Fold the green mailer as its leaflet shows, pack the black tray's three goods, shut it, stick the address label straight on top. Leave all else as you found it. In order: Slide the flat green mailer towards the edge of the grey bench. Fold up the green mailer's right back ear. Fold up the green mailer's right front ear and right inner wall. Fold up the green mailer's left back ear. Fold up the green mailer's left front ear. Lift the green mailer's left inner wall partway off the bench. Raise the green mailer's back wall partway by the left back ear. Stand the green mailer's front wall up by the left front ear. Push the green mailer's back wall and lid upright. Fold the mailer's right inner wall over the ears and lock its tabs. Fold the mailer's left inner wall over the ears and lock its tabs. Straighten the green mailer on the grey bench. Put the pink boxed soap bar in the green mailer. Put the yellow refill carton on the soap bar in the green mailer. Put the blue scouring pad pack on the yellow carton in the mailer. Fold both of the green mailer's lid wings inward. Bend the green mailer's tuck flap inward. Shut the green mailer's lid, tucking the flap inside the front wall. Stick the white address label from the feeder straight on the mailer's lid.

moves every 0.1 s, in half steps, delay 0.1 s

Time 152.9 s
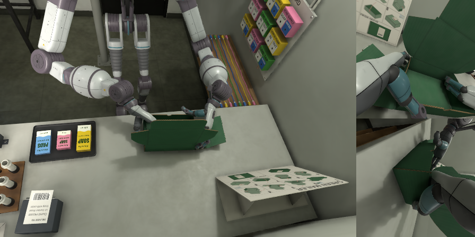C559 R500739358502556417600503504006t520548651i530575654m506574653e374726450 L550737377419555479466485593119t524545630i532338629m506341632e576735523

hold
R501522496t508524490i499483494m501492497
R501530496t508520493i499486495m501493498
R503538494t504516494i500487495m501495498
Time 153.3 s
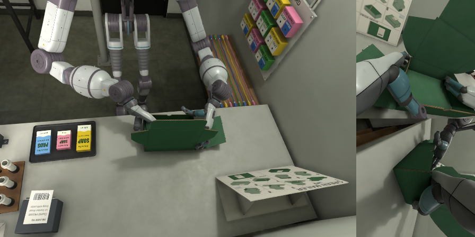C559 R500739358502556417600503504005t519548650i530574654m506573653e374726450 L549737377419555479466485593119t524545630i532338629m506341632e576735523

R503546494t504514495i500490496
R503546496t504513496i500493498m500497499
R501552496t506512496i500494498m500498499
R499556494t507512497
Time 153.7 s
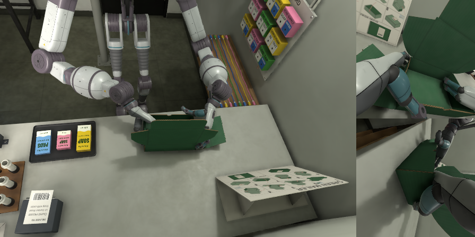C559 R500742358501558419600503504005t516546651i529571653m506572652e375726450 L549737377419555479466486593119t524545630i532338629m506341632e576735523

R499554494t507512497i500496499m500499500
R499554494t507512497
R500554492t507513497i500495499m500498500
R498552489
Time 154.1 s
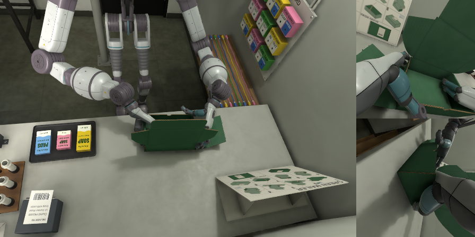C559 R500744359501563422600503504006t516545651i529570653m506572653e375725449 L549738378419555479466486593119t524545630i532338629m506341632e576735523

R498550489t505510498i500496499 Lt495497501
R498548489t502504499i500499500m500500499
R498546489t500500499i500501500m500501500
R496544489t500500499m500502500
R496540489t500502499m500500501
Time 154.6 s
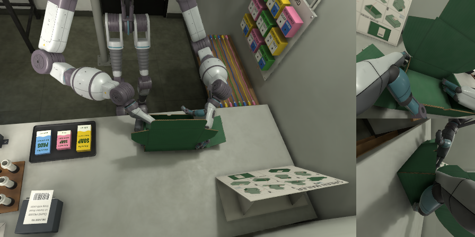C559 R500744359501563423600503504007t516543652i529569652m506571652e375725448 L549738378419555479465485593119t524545630i532337629m506341632e576735523

R496530489t501502500m500501500
R496520489t501500500i501504501m500502500
R498510489t501499500
R498502489i501503500
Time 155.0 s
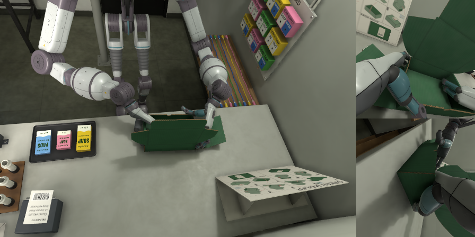C559 R500744359500563422600504504010t516542652i529572653m506573653e375725448 L549738377419555479465485593119t524545630i532338629m506341632e576736523

R498502491i500500499
Rt501499500i499500500m500501500
Rt502498501i500501501m500502501
Ri500501501
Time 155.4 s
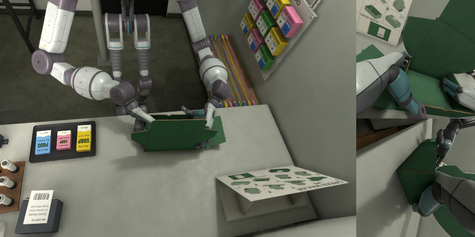C559 R500742358500558419600504503012t517541652i529573653m506575653e375726450 L549737377419555478465486593119t524545630i531338630m506341632e576736524

Ri500501501 L498516498498502502500t497497502i500503502
Rt502499501i500502501m500501501 Lt499499501i500501501
Rt502499501i500502501m500501501 L497514495500502502500t500499500i500500499
Rt502499500i500502500 L499506484505510505500t499500500
Rt502499500m500501500 L503496472513516507500
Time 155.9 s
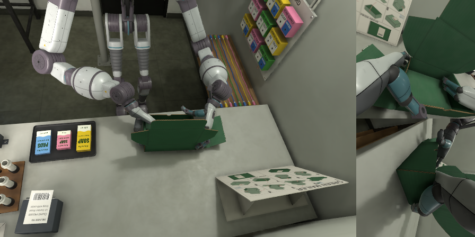C559 R500742357500558418600504503017t519539653i530576654m506577654e375726450 L549738377419555479466485593119t525546629i532338629m506341632e576735523

Ri500501500 L524490472513516507500i500501501
L544486482507516503500i500500501
L562488495504514503500t499500500i499500501m500499499
L571484503500512502500t498499500i499501501
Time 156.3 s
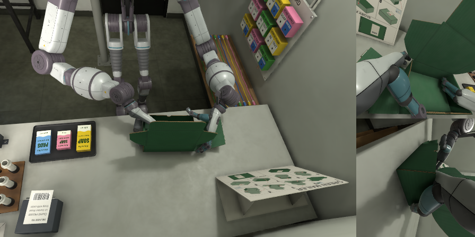C559 R500742357501558418600504504019t521538653i530577654m506577654e375726450 L554735373415553493477477594119t524545630i532338629m506341632e583730512

L564476516495514493500i499502501
L553464532491518484500m500499500
L544454545490520478500t499500500i499501500
L537454550488520475500
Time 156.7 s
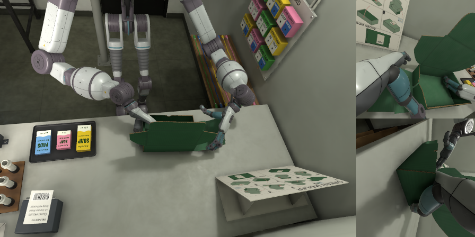C559 R500742357501558419600504504019t521538653i530577655m506578654e375726450 L567729377418557500487481597119t522544630i531340630m506340631e591723511

L523472531493514484500
L508494510
hold
hold
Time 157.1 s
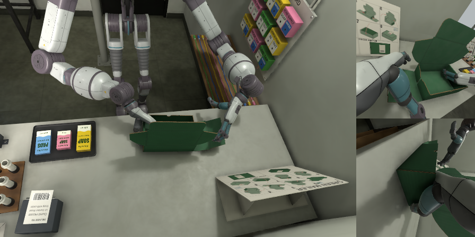C559 R500742357501558419600504504019t521538653i530577655m506578654e375726450 L573723384425566504495488599119t521544630i530340630m506340632e598719515

Li500500501
Lt500498503i500504505m500502501
Lt503490511i500509511m500508509
Lt500479517i500523519m500518516
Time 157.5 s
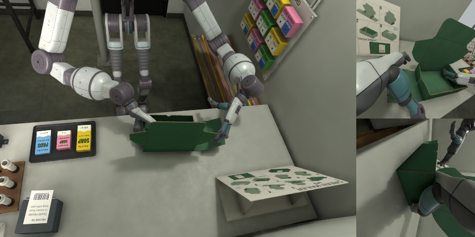C559 R500742357501558419600504504019t521538653i530577655m506578654e375726450 L573723384425566505495487599119t521544631i530341632m506340632e598719515

Lt499475517i500525517m500521517
Lt502480511i500520512m500521514
Lt502488505i500511505m500514508
Lt499495502i500504502
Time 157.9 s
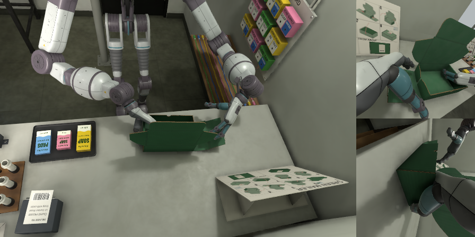C559 R500742357501558419600504504019t521538653i530577655m506578654e375726450 L573723384425566505495487599119t522519650i530366652m506362651e598719515

hold
hold
L511500496493512493500t500496501i500505501m500502500
L522498492487524485500t500493501i500508501m500506500
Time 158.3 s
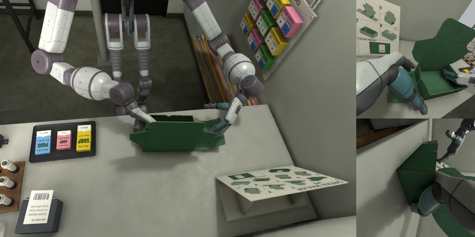C559 R500742357501558419600504504019t521538653i530577655m506578654e375726450 L573723384425566505495487599119t521514652i530370653m506369655e598719515

L526496491483528483500t500491501i500510501m500509500
L524500490483528483500t500490500i500510500m500510500
L524498490483528483500t500490500i500510500m500510500
L526498493483528483500t500495500i500504500m500511500
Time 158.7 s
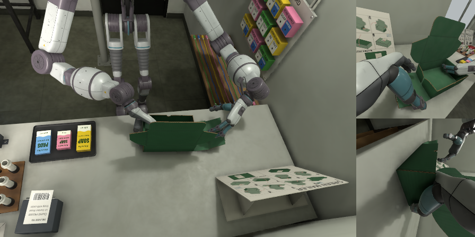C559 R500742357501558419600504504019t521538653i530577655m506578654e375726450 L578722383435575510513499599103t521504653i530382655m506378654e601715509

L526498493483528483500t500495500i500504500m500505500
L524498492485528483500t500496500m500505500
L524496490485528481500t500490501i500506500m500501500
L526496493483528481500t500499500i500501500
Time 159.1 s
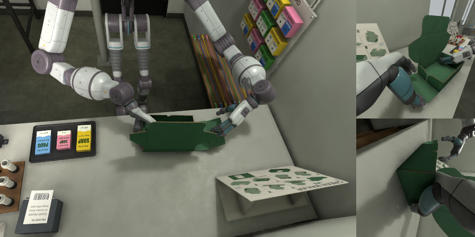C559 R500742357501558419600504504019t521538653i530577655m506578654e375726450 L584722381448584512534508594087t521496653i530389655m506388654e603710504

L524498492483528483500t500501500m500501500
L524500492485528483500
L524496492485528483500t500501500
L525498495483528483500
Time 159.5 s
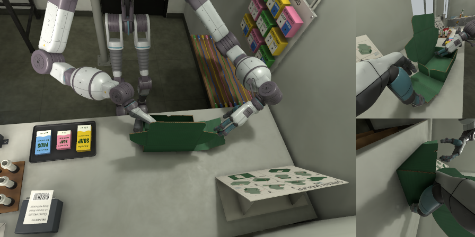C559 R500742357501558419600504504019t521538653i530577655m506578654e375726450 L590722380462592510555513583084t521494653i530390655m506389654e605706498

L525498495483528483500
L525498495485528481500
L523498494485528481500
L523498494483528483500
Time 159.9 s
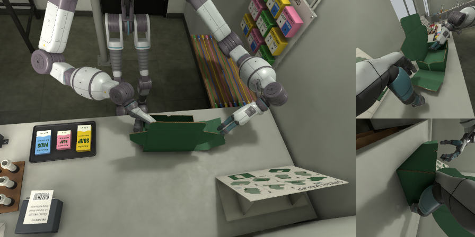C559 R500742357501558419600504504019t521538653i530577655m506578654e375726450 L596721379476597505573514567084t521494653i530390655m506389655e607702495

L523500494483528483500
L527504495485524483500t500499500i500501500m500502500
L541524498492508490500t500497500i500502500m500501500
L553550500498492498500t501487500i500508500m500504500
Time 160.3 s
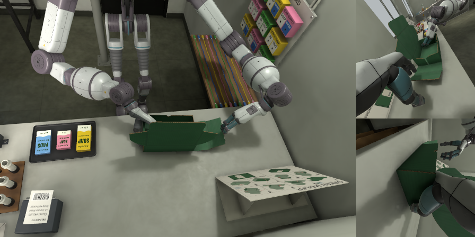C559 R500742357501558419600504504019t521538653i530577655m506578654e375726450 L602721377489599496586511549084t521494653i530390655m506390655e609698492

L539574499500490500500t500498500i500502500m500503500
L511578498t500498500i500503500m500505500
L467552494t499499500i500503500m500505500
L434518492t500493500i500505500m500501500
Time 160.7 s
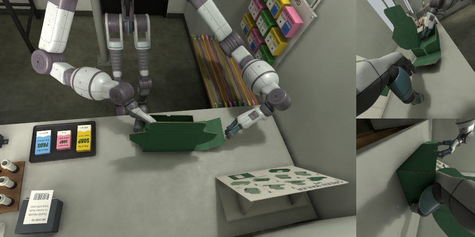C559 R500743357501559419600504504019t521538653i530577655m506578654e375726450 L610735377490599494584511552074t522489653i529394655m506394655e608701494

L423494489495504507500t501481498i500511499m500504499
L429486491491508517500t501477497i500514499m500506499
L433470487488516522500t502471494i500520497m500512498
L437456486488522522500t499509502i500497501m500504501
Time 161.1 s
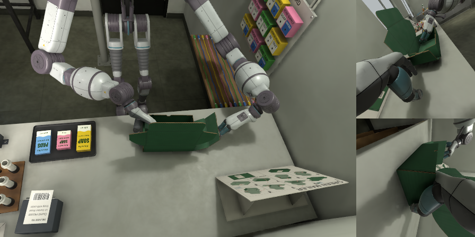C559 R500742357501558419600504504019t521538653i530577655m506578654e375726450 L595735375485598491585517550048t522472652i529406654m506400654e603707495

L459466488493516515500t499517503
hold
L498502500
hold
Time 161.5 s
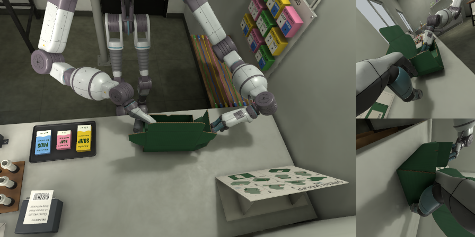C559 R500742357501559419600504504019t521538653i530577655m506578654e375726450 L585729373473596488587529539054t521478653i529404655m506404655e600708491

L494498497498504500500t500498500i500503500m499502501
L467484492491514504500m499502500
L437472486486524508500m500502500
L438478484486524508500
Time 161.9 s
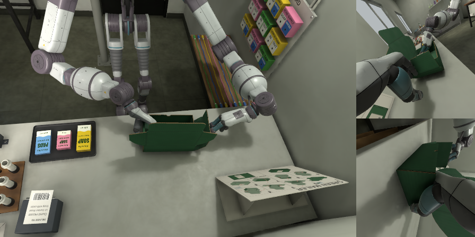C559 R500742357501559419600504504019t521538653i530577655m506578654e374726450 L582727373471595486588532535052t522479653i529406655m505406655e599708490

L454490487487520506500t500499500m501500500
L461500491487516506500
L461500491487516506500
L448500486481518503500i501499500
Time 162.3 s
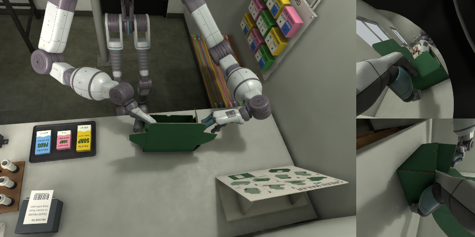C559 R500743357501559419600504504019t521538653i530577655m506578654e375726450 L571724370465592481591538517050t522478654i529408655m506407655e595710485

L436506484476520499500
L446520486470516496500i501498500
L459534488467512494500i500496500
Rt500501500 L479536492471504492500i500495500
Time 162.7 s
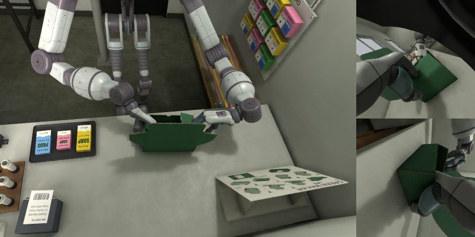C559 R500742357501559419600504504019t521538653i530577655m506578654e375726450 L559725367461587470592540497049t522477654i530410654m506407655e589714483

L489530494477498494500
L495524495481496492500
L494524497481496490500t500498500i500499500m500502500
L496526497478494490500t500493499i500504500m500503499
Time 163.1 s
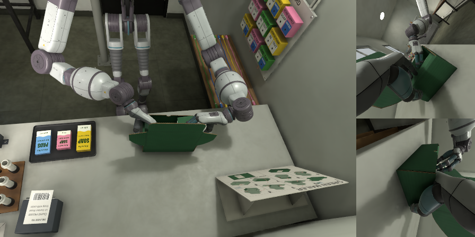C559 R500743357501559419600504504019t521538653i530577655m506578654e374726450 L556730365465582455594534489051t522477654i530404654m506407655e586719488

L496528497476494487500
L500528498476490485500t500494499i500505500m500502499
Rt500502500 L502526498477488483500i500504500m500502500
L502524500477486481500t500498500
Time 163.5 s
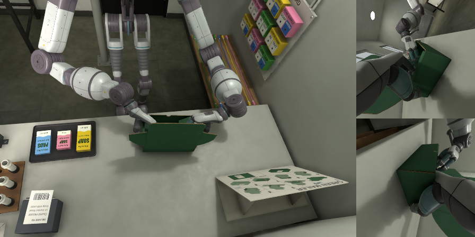C559 R500743357501559419600504504019t521538653i530577655m506578654e375726450 L555735364475576440597523489042t522471653i530407654m506410654e584724496

L504520501477484481500t500497500i500503500m500502500
L508514501477484481500t500496500i500504500m500502500
L510508502479482484500t500495499i500505499m500503499
L506502499483482484500t500495499i500506499m500503500
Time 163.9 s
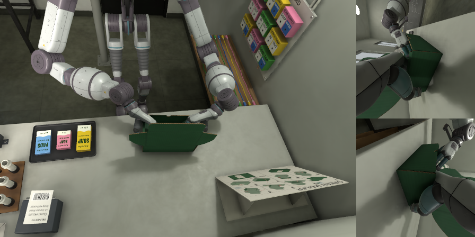C559 R500743357501559419600504504019t521538654i530577655m506578654e375726450 L557739364492567426600509497037t522468653i530409654m506412654e582729506

Rt500501499 L501500496486484487500t500494499i500507499m500504500
L499500494490486488500t500495499i500507499
L499502494492486488500t500495499i500507499m500503499
L501504496493490493500t500494499i500507499m500503499
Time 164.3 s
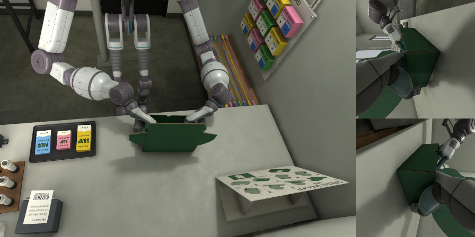C559 R500742357501558419600504504019t521538653i530577655m506578654e375726450 L558738363508559420600499509026t522461651i530413654m506417654e579732513

L500506498t500495499i500507499m500503499
L502506498500500500500t500495499i500507499m500503500
L502508498t501495499i499507499m500503500
L502508498t501494499i499507499m500504500
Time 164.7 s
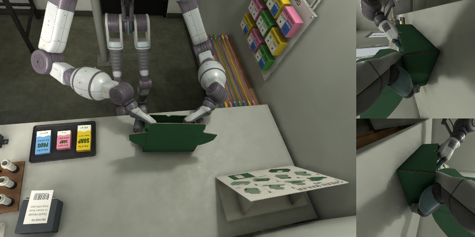C559 R500742357501559419600504504019t521538653i530577655m506578654e375726450 L558739363513556418599496513016t522456650i530418653m506420653e578733514

L500508500t501493499i500507499m500504500
L500508500t501492498i500507498m500504499
L500510498t501490497i500508498m500504499
Rt500502500 L500514498t502489497i500508498m500505499
